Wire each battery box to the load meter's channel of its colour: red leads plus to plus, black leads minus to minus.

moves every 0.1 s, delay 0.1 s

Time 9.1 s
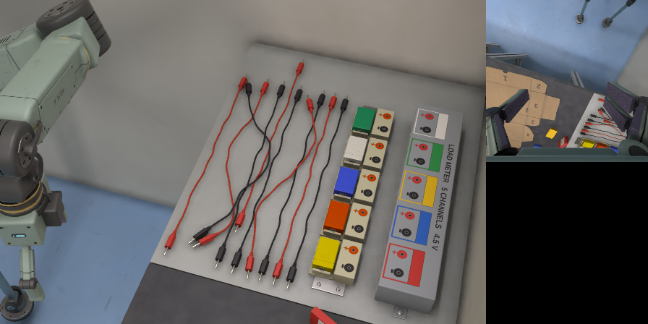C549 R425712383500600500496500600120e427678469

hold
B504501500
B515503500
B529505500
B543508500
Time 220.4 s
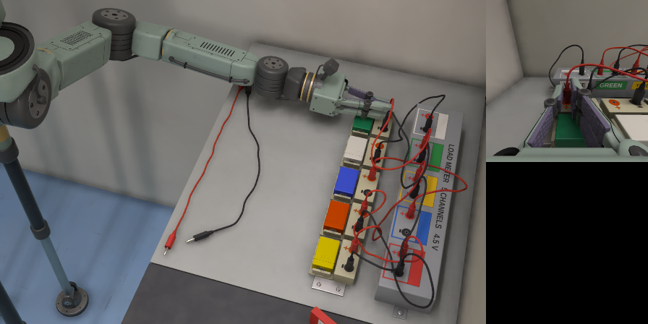C549 R569754502596508472471500404016e423741544

hold
R499501501
R493499503
R486497505
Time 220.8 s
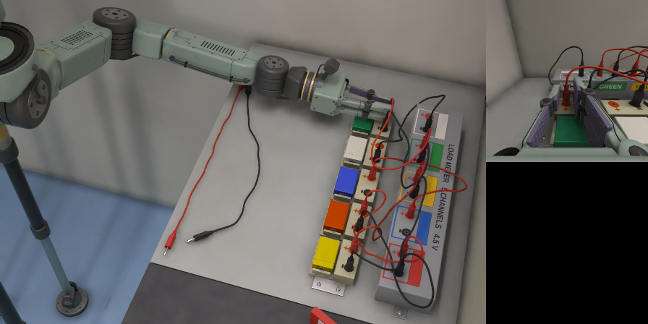C549 R568754502596508472472500404022e422741545

R480491507499499501500
R477483506498497504500
R477472502495493509500
R478466495492489514500e494430516
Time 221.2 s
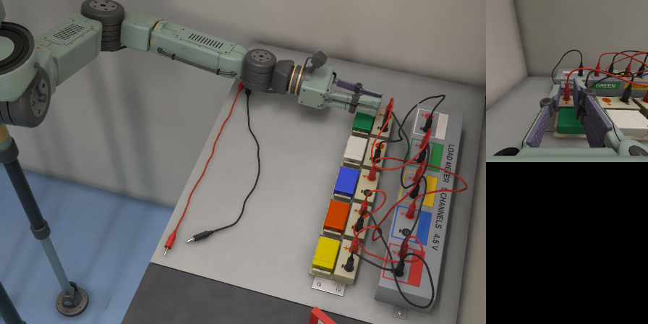C549 R560749505596511475475497403022e415729551

R474471482491486517500
R468483469492485519500
R465491460492485520500
R465496458493485520500
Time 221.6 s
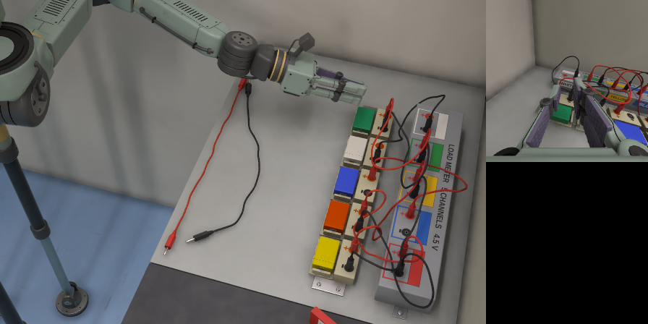C549 R547738496594533492498481402022e418701552

R465499457494486520500
R465499456495486520500
R464498457497488520500
R463498458497489520500e535481477
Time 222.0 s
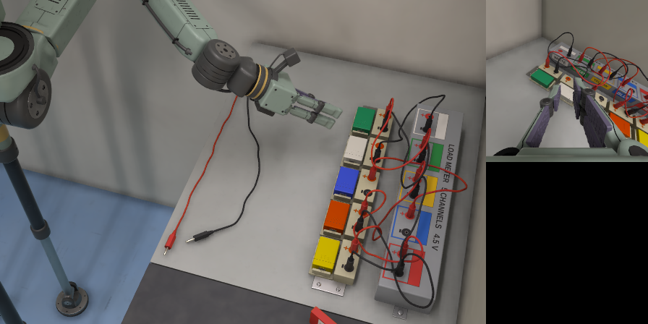C549 R532738478581558507525475406022e430683543

R461499458497491520500e535495479
R460501460498493521500e534495477
R459501461498495522500e530489475
R458502462497497523500e526490476
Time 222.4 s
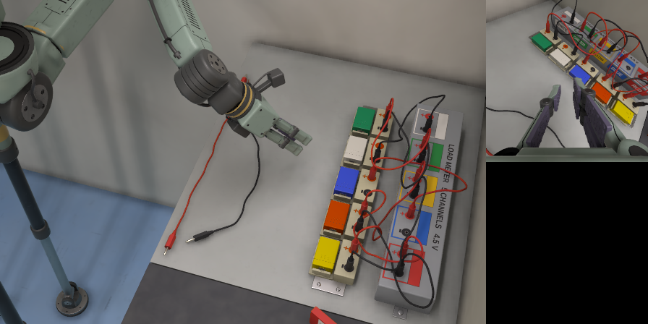C549 R515737461560579513542483411022e443680534

R456506462497499524500
R457511465496501524500
R461517468495503523500
R463522470495503523500e522517486
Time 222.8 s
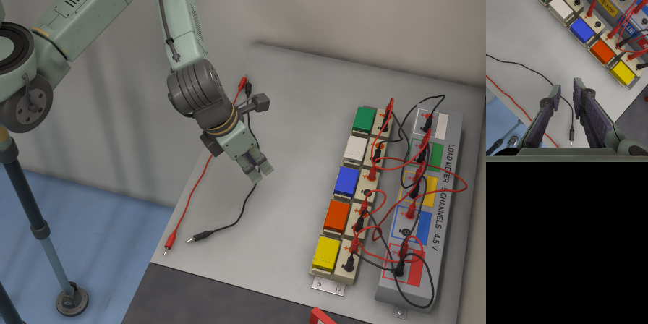C549 R497741447531595509547494412022e453681527

R469523473495503520500e519518489
R474521476494503517500e516520490
R479518480494503514500
R483514484495502512500
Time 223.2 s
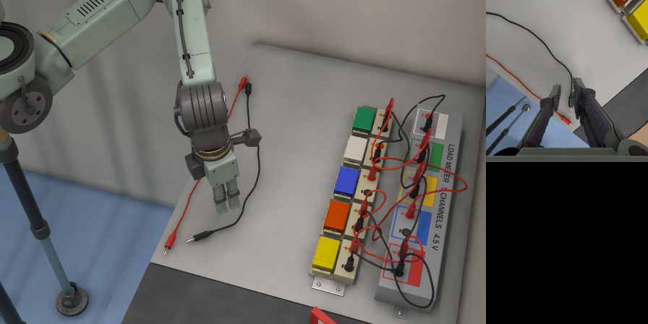C549 R484750436504600501544499410022e460689522

R488510488
R491507492
R495503496500500501500
hold
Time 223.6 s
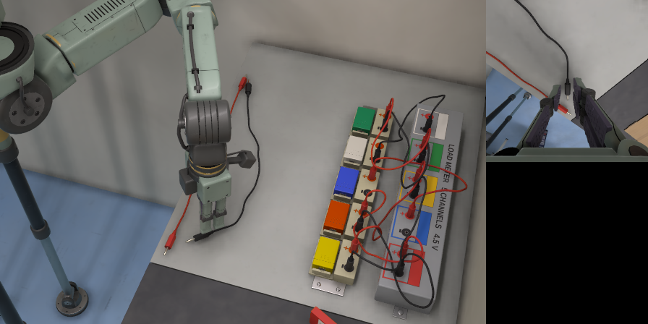C549 R480754431496600498543500410022e463692521

hold
R500500500
R500502500
R500510499
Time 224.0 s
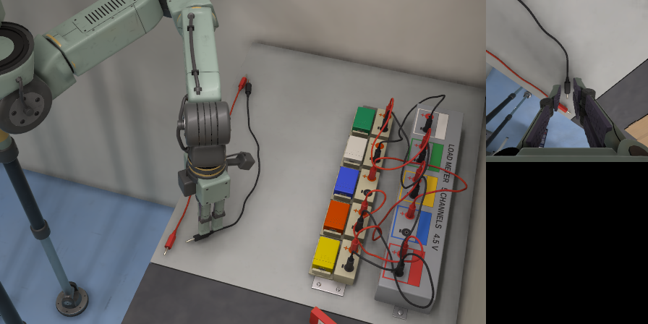C549 R480754431495600498543500410022e463692520

R500519498
R499520498e503508498
R500517499e501505501
R500512500
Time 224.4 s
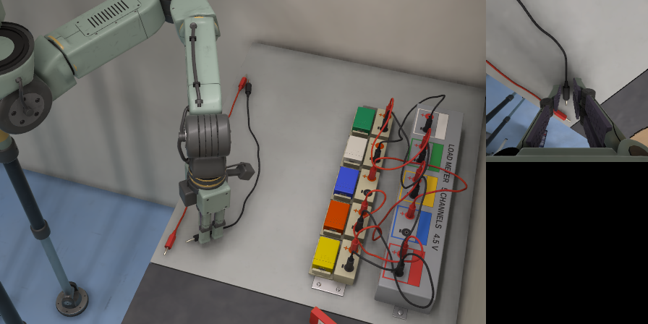C549 R479762430495600498543500410022e464696520

R500508500
R500504500
R500502501
hold
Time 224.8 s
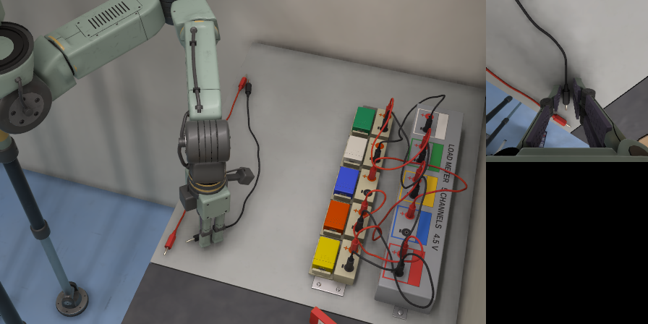C549 R479764430496600498543500410022e464696520

hold
R500502500500500501488
hold
hold
R499502502
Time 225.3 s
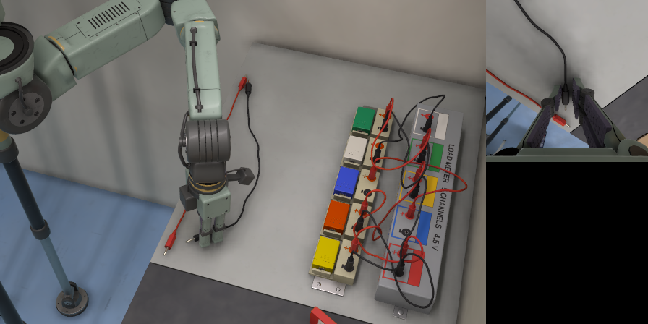C549 R480764430496600497543499410014e464697520

hold
hold
R499502501501500500497
hold
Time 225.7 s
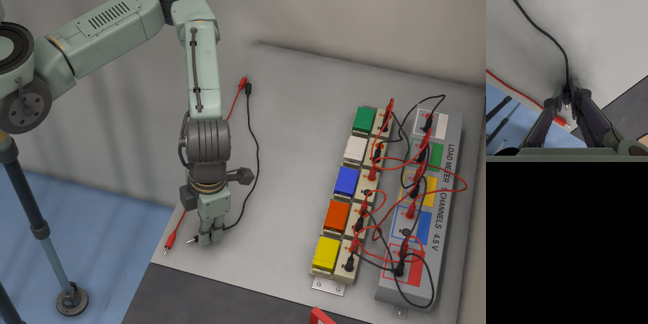C549 R480764430496600497543499410012e464697520

hold
R499502501500500501500
hold
hold
R502494501501500499500
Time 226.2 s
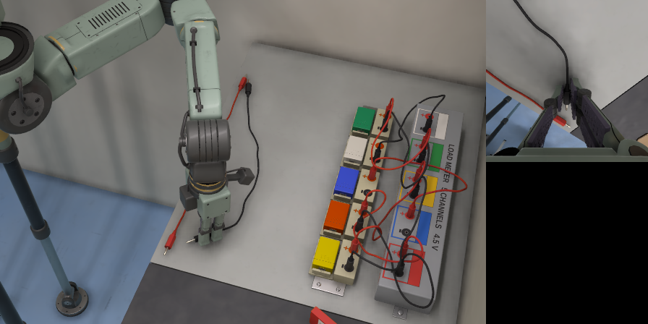C549 R480764430496600497543499410012e464697520

R505486501502501496500
R509475500502502490500
R513469500503502484500e495470497
R521464501503503479500e492466498
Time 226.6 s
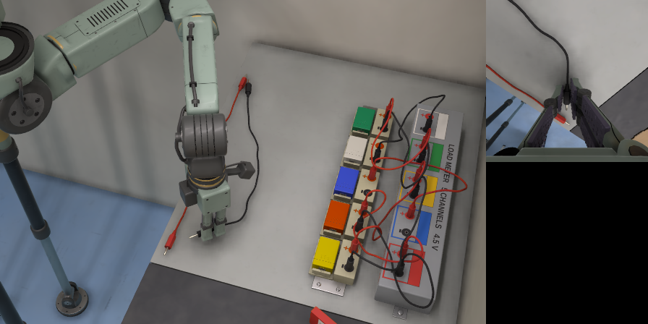C549 R482757430506600499541497409012e463689519

R530462501502503476500e490470500
R541465501499503474500e488478504
R548471501497503474500e488487508
R554476502495504474500e488498512
